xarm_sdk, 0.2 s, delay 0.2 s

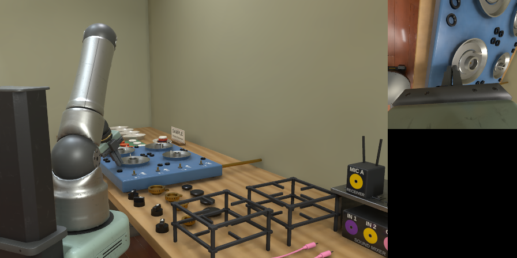R 550 223 926, 46 -17 -87, 82 -28 49, 2. Base. Camera -657 -598 1307, 91 38 -17, 38 -93 -1
arm.set_servo_cartesian([550.4, 223.1, 926.3, 150.5, 0.3, 70.8])
arm.set_gripper_position(17)
base.move(0.0, 0.0, 0.0)

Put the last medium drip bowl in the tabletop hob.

arm.set_servo_cartesian([550.2, 222.8, 925.6, 150.3, 0.3, 70.8])
arm.set_gripper_position(110)
